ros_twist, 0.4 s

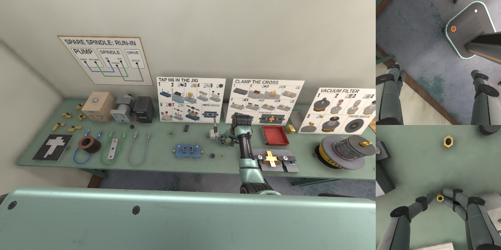R 464 -241 877, 0 0 -100, 25 97 0, 19, tips 0 -19 146, 12 17 146, -12 17 146. L 108 331 832, 0 0 -100, -64 -77 0, 126, tips 0 75 145, 12 -74 147, -12 -74 147. Base. Camera 121 3 1609, 54 2 -84, 3 -100 0

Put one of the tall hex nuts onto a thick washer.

right_twist: {linear: {x: 0.000, y: 0.000, z: 0.000}, angular: {x: 0.00, y: 0.00, z: 0.00}}
right_gripper: {position: 0.010}
right_thumb: {thumb_x: 0.000, thumb_y: 0.013, thumb_z: 0.000}
right_index: {index_x: 0.000, index_y: -0.010, index_z: 0.000}
right_middle: {middle_x: 0.000, middle_y: -0.012, middle_z: 0.000}
left_twist: {linear: {x: 0.000, y: 0.000, z: 0.000}, angular: {x: 0.00, y: 0.00, z: 0.00}}
left_gripper: {position: 0.126}
left_thumb: {thumb_x: 0.000, thumb_y: 0.000, thumb_z: 0.000}
left_index: {index_x: 0.000, index_y: 0.000, index_z: 0.000}
left_middle: {middle_x: 0.000, middle_y: 0.000, middle_z: 0.000}
cmd_vel: {linear: {x: 0.000, y: 0.000}, angular: {z: 0.000}}
